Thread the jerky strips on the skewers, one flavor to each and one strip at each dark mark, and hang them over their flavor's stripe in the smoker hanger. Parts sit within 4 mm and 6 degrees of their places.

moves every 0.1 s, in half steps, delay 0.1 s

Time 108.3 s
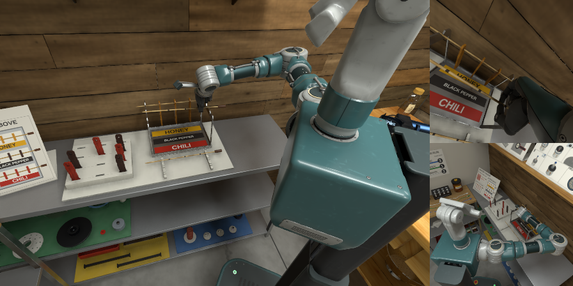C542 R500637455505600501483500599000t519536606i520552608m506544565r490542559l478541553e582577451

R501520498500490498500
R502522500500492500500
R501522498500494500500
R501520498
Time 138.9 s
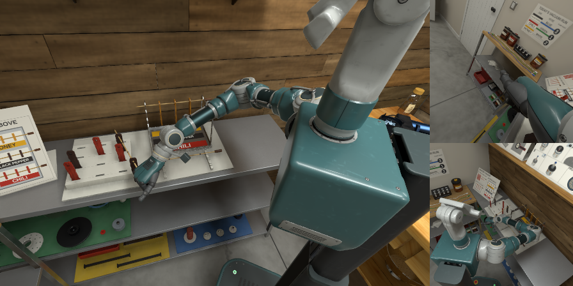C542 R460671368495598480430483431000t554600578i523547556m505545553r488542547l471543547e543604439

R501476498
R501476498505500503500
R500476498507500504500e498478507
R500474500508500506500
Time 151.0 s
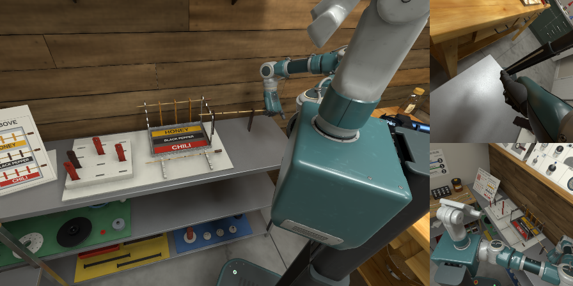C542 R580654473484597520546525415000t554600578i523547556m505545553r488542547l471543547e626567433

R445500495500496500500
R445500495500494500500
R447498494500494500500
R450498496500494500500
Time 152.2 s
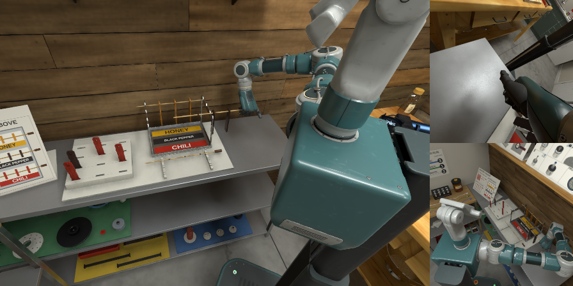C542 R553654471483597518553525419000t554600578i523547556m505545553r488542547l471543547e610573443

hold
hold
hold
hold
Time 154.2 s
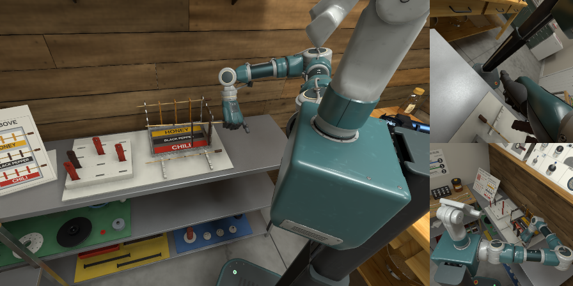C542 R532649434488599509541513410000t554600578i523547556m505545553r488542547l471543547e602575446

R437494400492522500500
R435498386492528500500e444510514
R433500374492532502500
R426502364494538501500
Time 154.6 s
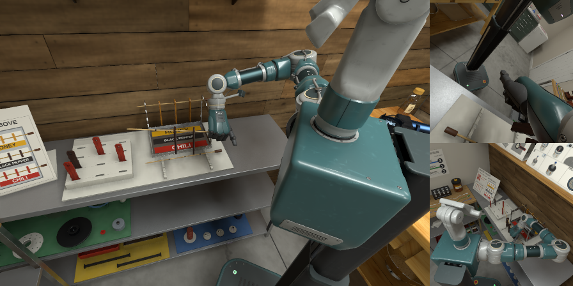C542 R519648413490599505525508404000t554600578i523547556m505545553r488542547l471543547e591579449

R419508353494542501500
R408508347496544501500
R397506346497546503500e365530487
R385504349495546503500e351530472
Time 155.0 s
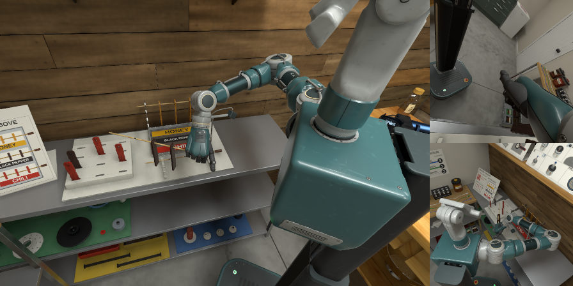C542 R501650384492600506496505400000t554600578i523547556m505545553r488542547l471543547e571584450

R374504354495546503500e340528452
R363504360495548503500e339530432
R354504365495548503500e345526414
R348502372495546503500e356524397
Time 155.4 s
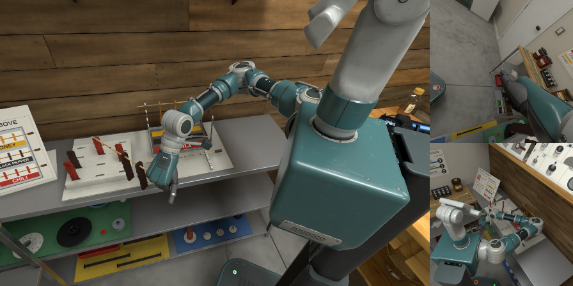C542 R474651355494600505464502407000t554600578i523547556m505545553r488542547l471543547e538590441

R347504385497544503500e374524388
R365514409499536504500e402524394
R389528434499528504500e433526411
R424540465499518504500e463526439
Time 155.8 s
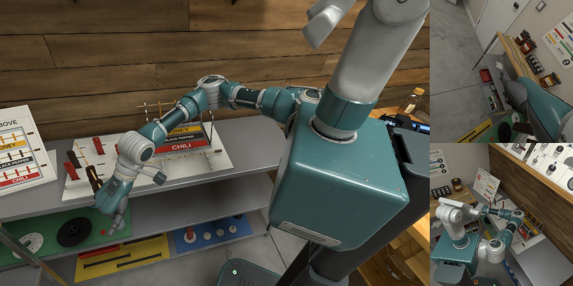C542 R446653334496600504440501420000t554600578i523547556m505545553r488542547l471543547e512594419

R453546485
R475542498
R487530499
R496514499
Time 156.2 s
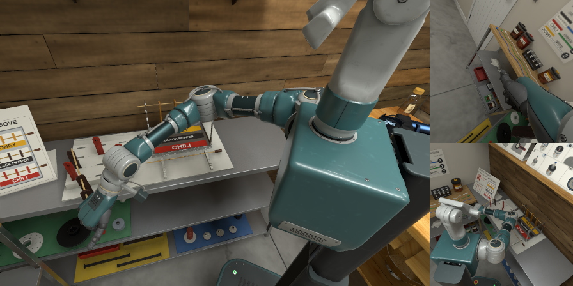C542 R436661330495600504436500423000t554600578i523547556m505545553r488542547l471543547e506599410

hold
R500500500500502502500
hold
hold
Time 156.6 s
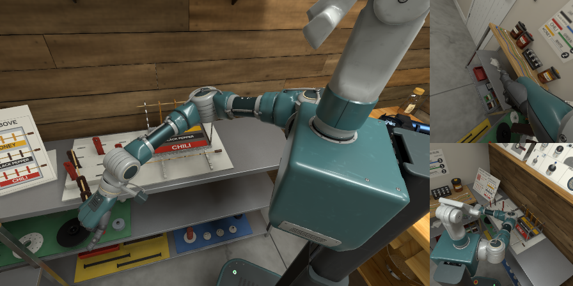C542 R436663331494600504435499424000t554600578i523547556m505545553r488542547l471543547e506600409

hold
hold
hold
R501502498
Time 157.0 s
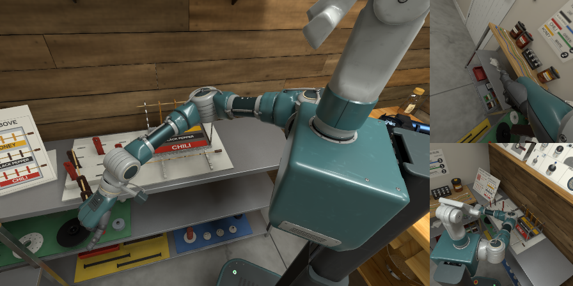C542 R436663331494600504435499424000t554600578i523547556m505545553r488542547l471543547e507600409

R501506496
R502512493502498501500
R502516491
R500522492
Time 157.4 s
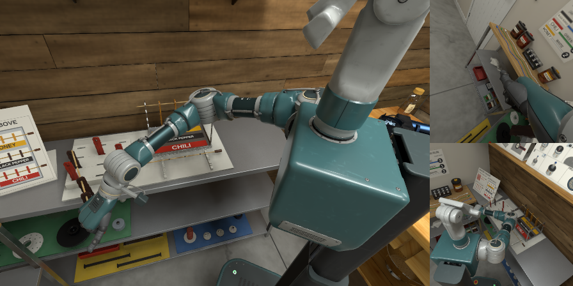C542 R436664330494600504436499423000t554600578i523547556m505545553r488542547l471543547e506601409

R497528495
R495530497
R494528501500498502500
R491520506
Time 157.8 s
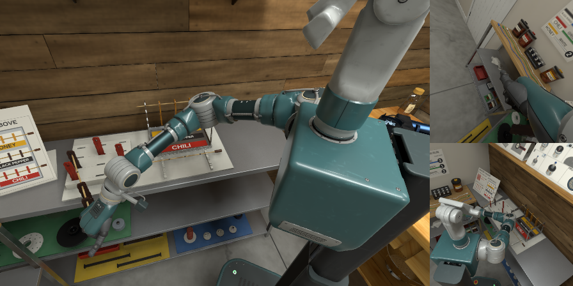C542 R435670330494600504436499423000t554600578i523547556m505545553r488542547l471543547e506604407

R490510509
R489502507
R495500503
R499500502
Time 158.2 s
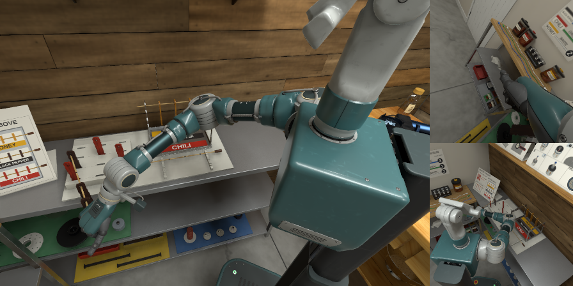C542 R433672332493600504437499423000t554600578i523547556m505545553r488542547l471543547e507605406

R500500500
hold
hold
hold
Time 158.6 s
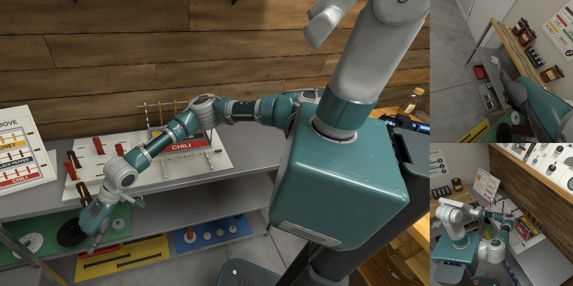C542 R433672332493600504437499423000t554600578i523547556m505545553r488542547l471543547e507605406

hold
R502498500500502500500
R500498500
hold
hold
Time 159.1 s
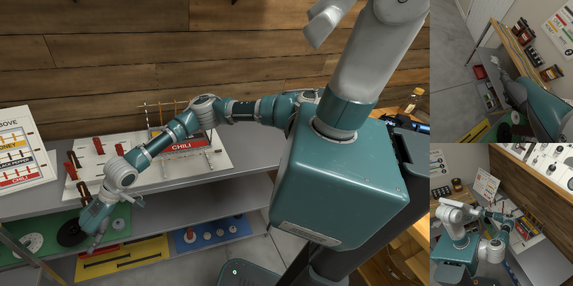C542 R432672332493600504436499423000t554600578i523547556m505545553r488542547l471543547e507605406

hold
R501498498500500498500
R500498500
R499498502
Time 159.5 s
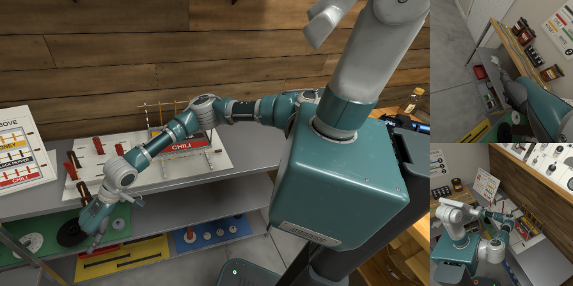C542 R432672332494600504436499423000t554600578i523547556m505545553r488542547l471543547e507605406

R497498505
R494498508
R493498512
R491500513
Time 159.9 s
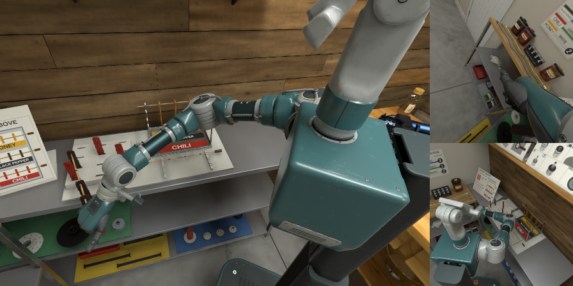C542 R431672334494600504436499423000t554600578i523547556m505545553r488542547l471543547e507605406

R489500515
R488500517e496494499
R483500525
R479500532
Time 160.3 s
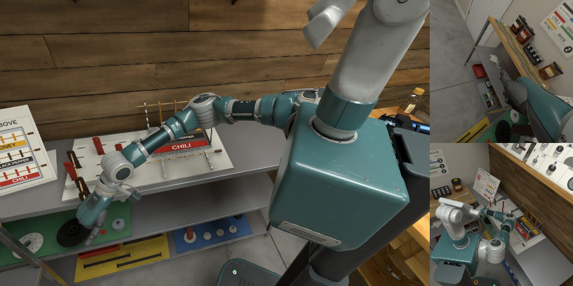C542 R429672338494600504436499423000t554600578i523547556m505545553r488542547l471543547e507605407

R474500537
R474500539
R475498535
R482500527
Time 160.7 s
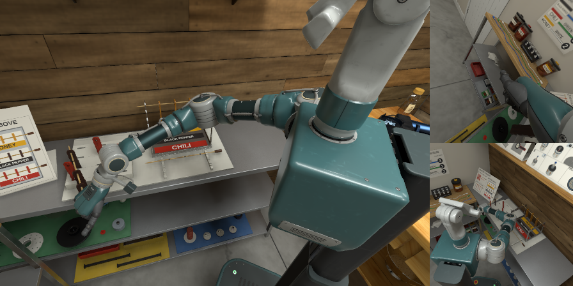C542 R423672346494600504436499423000t554600578i523547556m505545553r488542547l471543547e507604407

R487498515
R495500505
hold
hold
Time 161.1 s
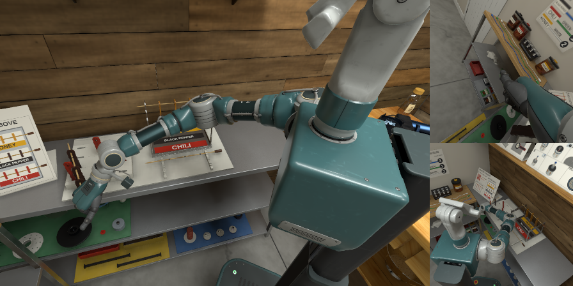C542 R421673349495600504436499423000t554600578i523547556m505545553r488542547l471543547e507605407

hold
hold
hold
hold
hold
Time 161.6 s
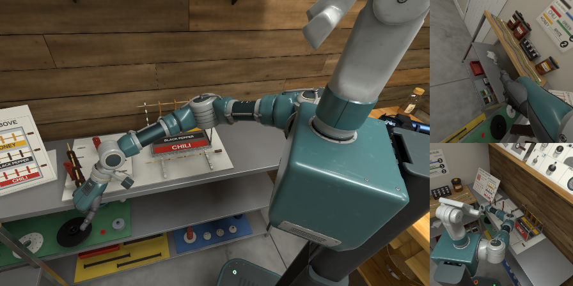C542 R421673349494600504436499423000t554600578i523547556m505545553r488542547l471543547e507605407

R501496498
hold
R503492497
R503490495
R501482498502498501500
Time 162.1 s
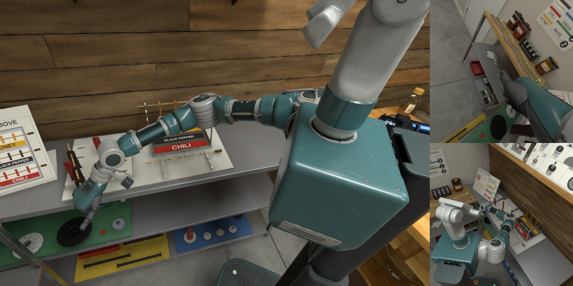C542 R421672349494600504436499423000t554600578i523547556m505545553r488542547l471543547e507605407

R501478498
R501474498505500503500
R501472498507500504500
R500472500510500506500e493474506
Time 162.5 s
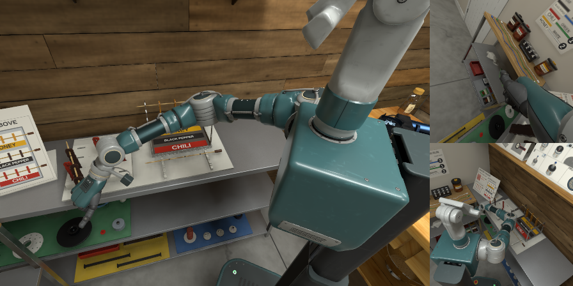C542 R421668349494600505436500423000t554600578i523547556m505545553r488542547l471543547e506603408

R499474502510500506500e496474507
R499480502508500506500e497482505
R500486500505500505500
hold
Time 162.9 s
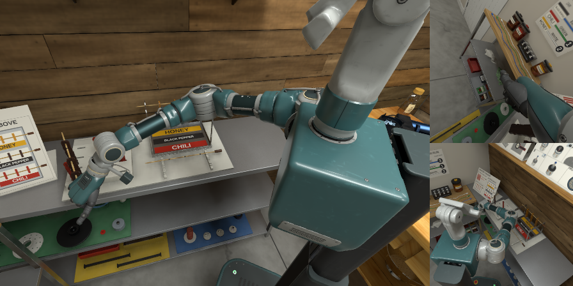C542 R420663350490599511436502423000t554600578i523547556m505545553r488542547l471543547e506598410

hold
R501500498502500500500
hold
hold
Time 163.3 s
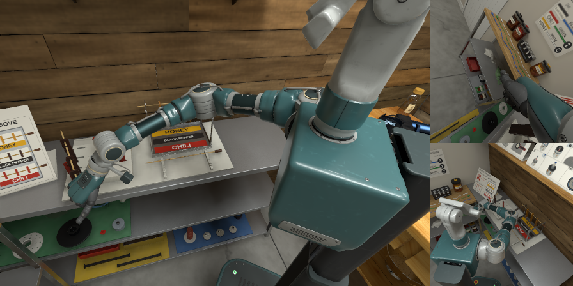C542 R420662350489599512436502423000t554600578i523547556m505545553r488542547l471543547e506597410

R501492498
R501484498
R501468498500500502500
R501454498
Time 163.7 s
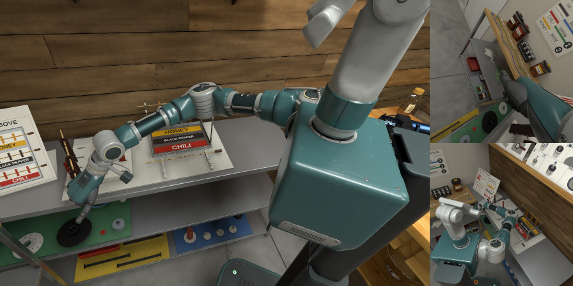C542 R420661350489599512436502423000t554600578i523547556m505545553r488542547l471543547e506597410

R501438498502500501500
R505432495502500501500
R511434485502498501500e496462507
R519444475502496501500
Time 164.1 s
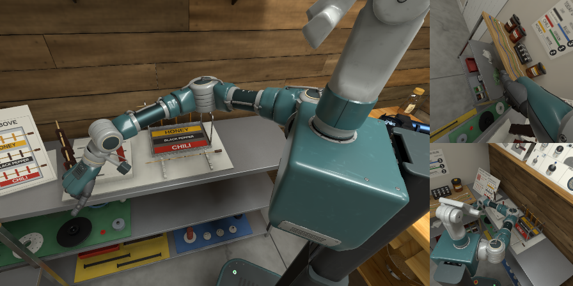C542 R420650350488598512436502423000t554600578i523547556m505545553r488542547l471543547e505591412

R532462461502494501500
R541478449502492501500
R553490448502490501500
R563496454502486501500
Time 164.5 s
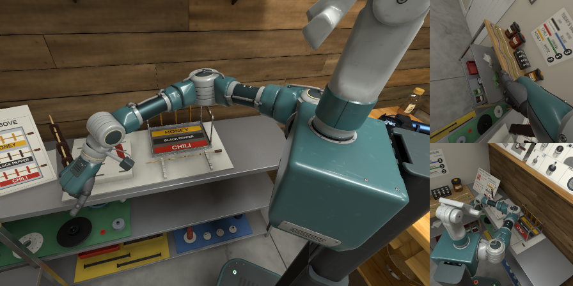C542 R426642343486598513439502420000t554600578i523547556m505545553r488542547l471543547e505586413

R576500473502482500500e516498523
R589504495504478499500e531496542
R601506527504474499500e550498562
R611510551504470499500e567500574
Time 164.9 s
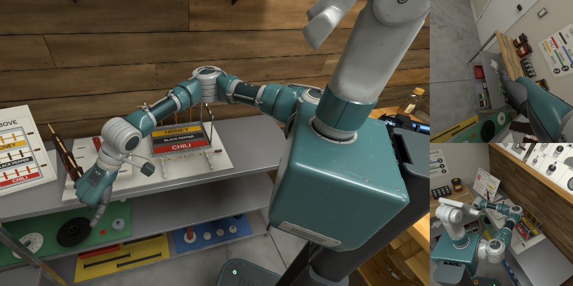C542 R440641338484598513449503414000t554600578i523547556m505545553r488542547l471543547e508586418

R617512575503468497500e589500586
R620512588503466497500e606498588
R616512597503464497500e616498581
R611512601503464497500e622492571
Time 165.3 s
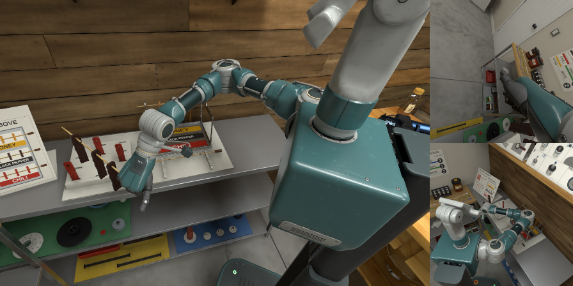C542 R463643351482598511469505405000t554600578i523547556m505545553r488542547l471543547e526585434

R603510603503464497500
R598510606505464497500
R590508608505464497500
R586508607503464497500
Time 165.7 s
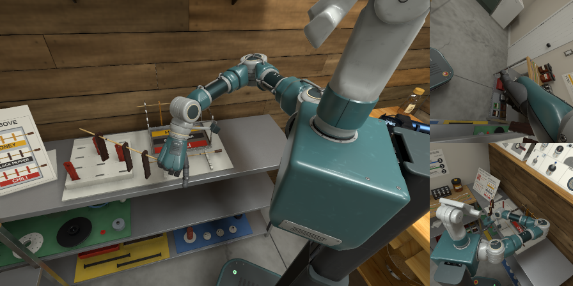C542 R485645372481598509494508400000t554600578i523547556m505545553r488542547l471543547e551584447

R583508605503468497500
R585508603505472497500
R585506597505476497500
R590506591505480497500
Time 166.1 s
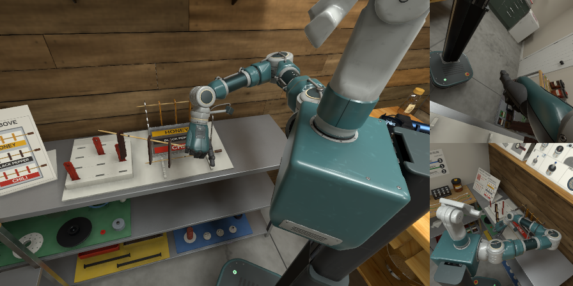C542 R502647394480598507517510402000t554600578i523547556m505545553r488542547l471543547e574582451

R595506586507484496500
R602506580508488498500
R605506577508490498500
R609506575508492498500
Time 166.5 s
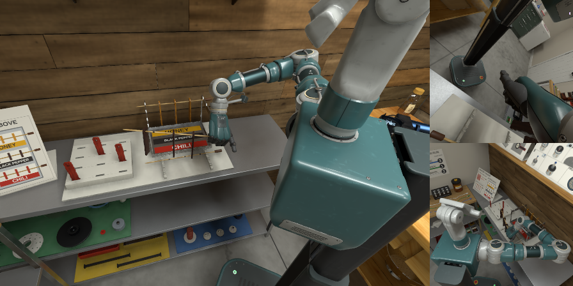C542 R522648412481598508528514405000t554600578i523547556m505545553r488542547l471543547e596578448

R608504573507492496500
R608504573507494496500e594476455
R608504573508494498500e587482450
R608506573508494498500
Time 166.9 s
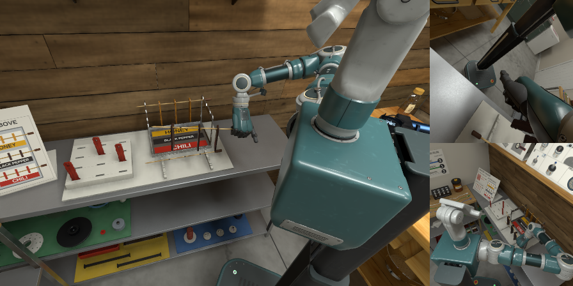C542 R544649427482598512534517408000t554600578i523547556m505545553r488542547l471543547e616571440

R608504571508494498500
R608506571507494496500
R603504570507494496500
R598504567508494498500e538486462
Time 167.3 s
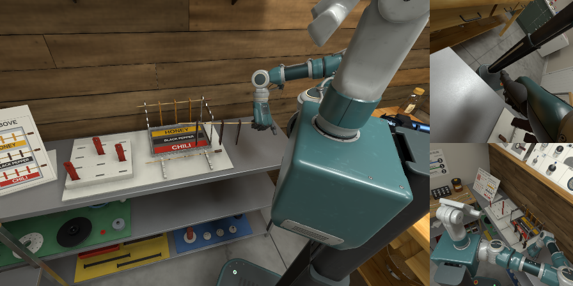C542 R566651442483597516538521410000t554600578i523547556m505545553r488542547l471543547e630566430

R586502557508494498500e531494468
R569500545506494499500
R544500530
R527500518
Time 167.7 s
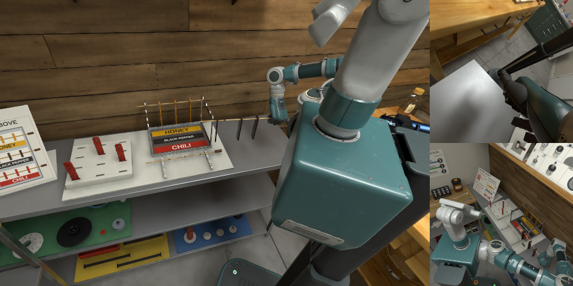C542 R584651454483597519543524413000t554600578i523547556m505545553r488542547l471543547e637564423

R512500507
R502498501502500500500
R498498499
hold
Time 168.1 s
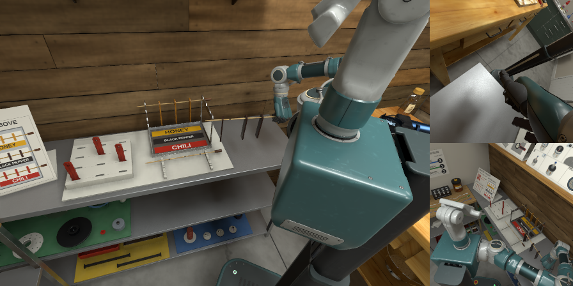C542 R588651457484597520543525413000t554600578i523547556m505545553r488542547l471543547e638563422

hold
hold
R498500499
R496500499
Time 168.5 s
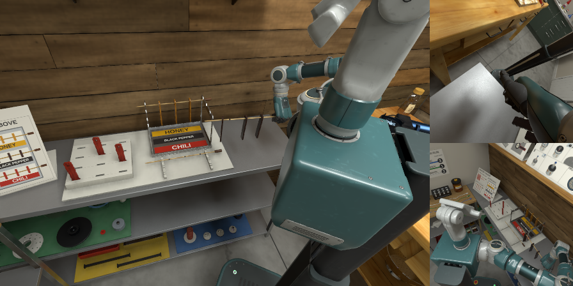C542 R588651457484597520543525413000t554600578i523547556m505545553r488542547l471543547e638563422

hold
hold
hold
R498500500
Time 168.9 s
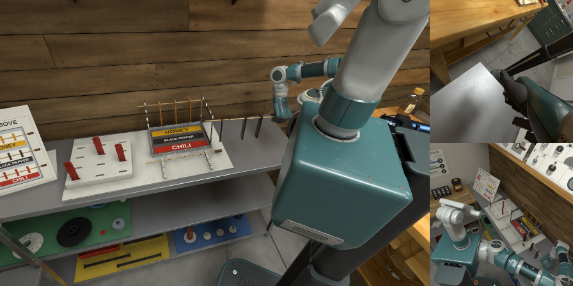C542 R588651457484597520543525413000t554600578i523547556m505545553r488542547l471543547e638564422

R497502503
R494504508
R491506513500502500500
R486508520
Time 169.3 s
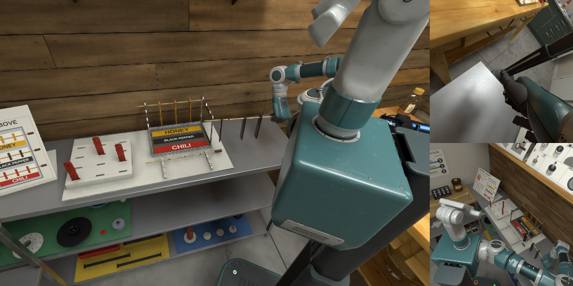C542 R587652459484597520543525413000t554600578i523547556m505545553r488542547l471543547e637564423

R486506528
R484504537
R482502544
R479500540
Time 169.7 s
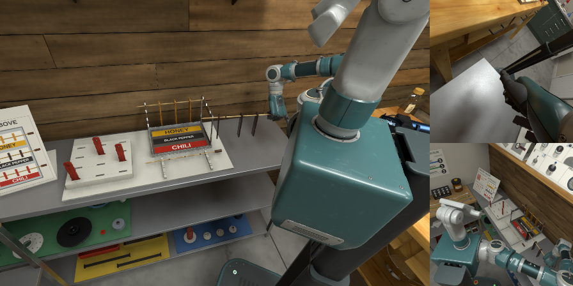C542 R584654465484597520543525413000t554600578i523547556m505545553r488542547l471543547e633565427

R475498535
R471498524500496502500
R467498516500492500500
R466498514500490500500
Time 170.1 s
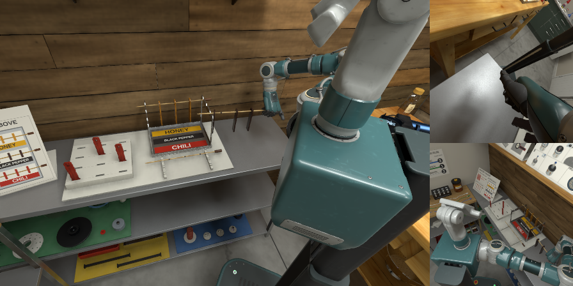C542 R579654472483597519544525414000t554600578i523547556m505545553r488542547l471543547e627568433

R465498519500488500500
R467498518500488502500
R473498515500490500500
R481498505502494500500
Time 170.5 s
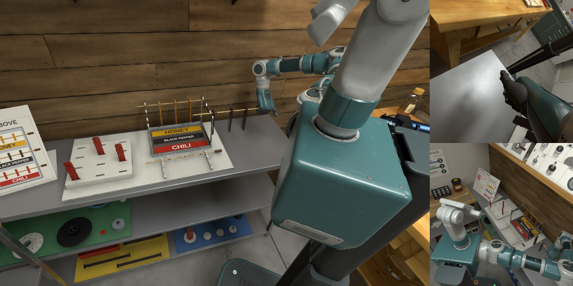C542 R572654476482597518551525417000t554600578i523547556m505545553r488542547l471543547e621570437

R485500497
hold
R495498497
hold
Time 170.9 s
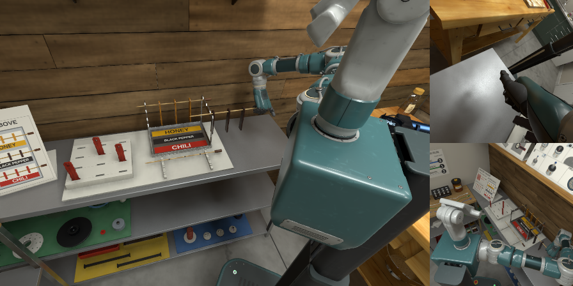C542 R570654476482597518552525419000t554600578i523547556m505545553r488542547l471543547e619570439

hold
hold
hold
R501498496
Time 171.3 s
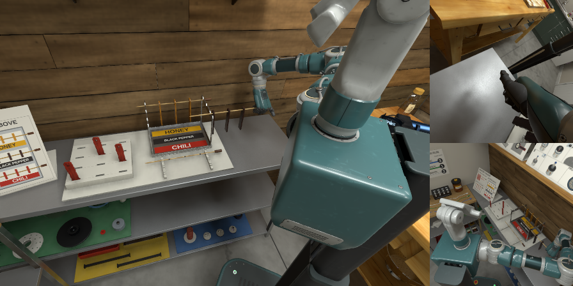C542 R569654477482597518552525419000t554600578i523547556m505545553r488542547l471543547e619570439

hold
R503498495
hold
hold
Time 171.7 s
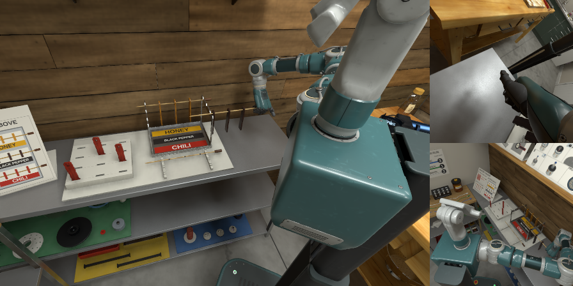C542 R570654476482597518552525419000t554600578i523547556m505545553r488542547l471543547e619570438

R500498498
hold
hold
R501498496
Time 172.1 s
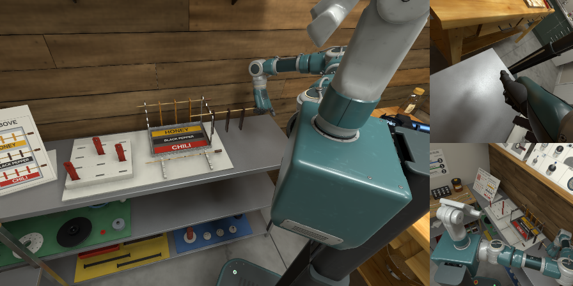C542 R570654476482597518552525419000t554600578i523547556m505545553r488542547l471543547e619570438

R503498495
R505498495
R507498494
R508498492
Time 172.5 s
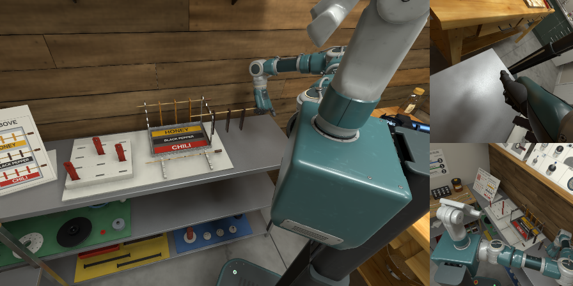C542 R570654476482597518552525419000t554600578i523547556m505545553r488542547l471543547e620570438

R512498483
R514496474
R514494466
R513492462e523500484
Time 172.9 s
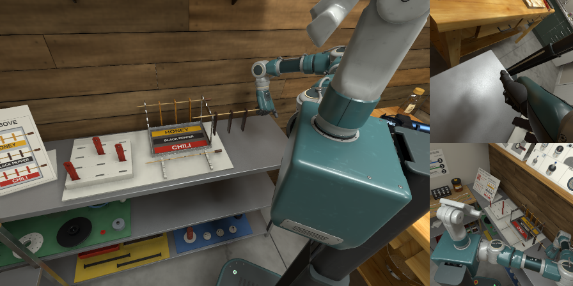C542 R573653473482597519552525419000t554600578i523547556m505545553r488542547l471543547e622569436

R503494462
R490494465500500502500
R471494472503500503500
R456494478503500503500
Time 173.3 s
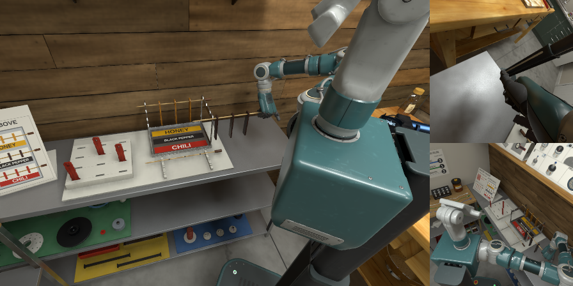C542 R572652466482596519552526419000t554600578i523547556m505545553r488542547l471543547e626568434

R446496480503500503500
R444496481505500503500
R444494481505500503500
R444494481505500503500
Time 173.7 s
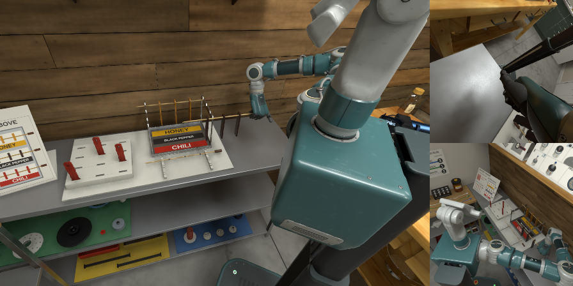C542 R561652462480595522552530420000t554600578i523547556m505545553r488542547l471543547e623569436

R446494480505500505500
R446494480507500504500
R446494480507500504500
R444494481
